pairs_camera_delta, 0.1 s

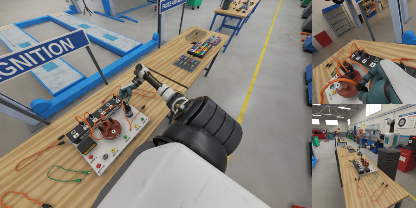R -204 -13 676, -9 99 -7, -99 -8 12, 3, tips 12 35 124, 16 61 126, 6 45 62, -10 43 56, -22 42 51. Base. Head -52 55. Camera 736, 0 -57 -82

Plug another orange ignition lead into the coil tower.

position x=+0 y=+2 z=+1 rotation rx=-4.6 ry=+1.6 rz=-1.1 grip=-3 thumb thumb_x=+4 thumb_y=+14 thumb_z=-4 index index_x=+2 index_y=-14 index_z=-5 middle middle_x=+0 middle_y=+0 middle_z=+0 ring ring_x=+0 ring_y=+0 ring_z=+0 little little_x=+1 little_y=-1 little_z=+1 | base forward=+0 left=+0 turn_left=+0.0
